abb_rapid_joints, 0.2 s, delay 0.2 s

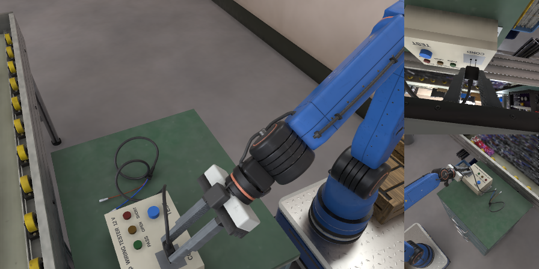R joints -13 -2 114 -35 20 41, 972 40 862, 79 -1 -61, 0 100 -1, 31. Camera 1053 340 1453, -31 -65 -69, -90 44 0
MoveAbsJ [-13.2,-1.6,113.7,-35.1,19.6,41.3], vmax, fine, tool0;
g_MoveTo 30.8;

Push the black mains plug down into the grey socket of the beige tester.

MoveAbsJ [-13.2,-1.3,114.6,-37.1,18.6,43.3], vmax, fine, tool0;
g_MoveTo 18.1;
